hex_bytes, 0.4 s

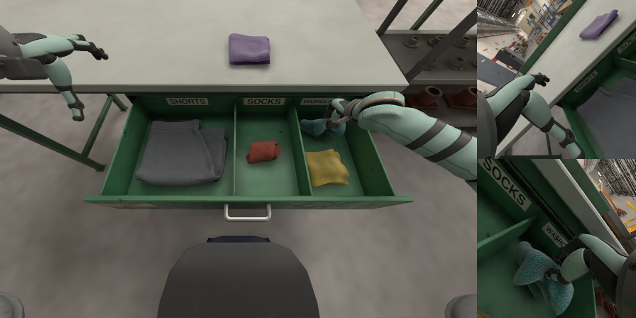R 310 448 363, 0 99 10, 0 -10 99, 8, tips 10 21 104, 18 41 105, 3 43 108. L -266 214 245, 0 100 9, 2 9 -100, 81, tips 13 31 89, 18 -110 90, 3 -110 91. Base. Head 0 45. Camera 550, 0 91 42, 100 0 0

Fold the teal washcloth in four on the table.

7FE7C377C800800800FFF800800800800800800800800800800800800800800800000800800800800800800800800800800800800800800
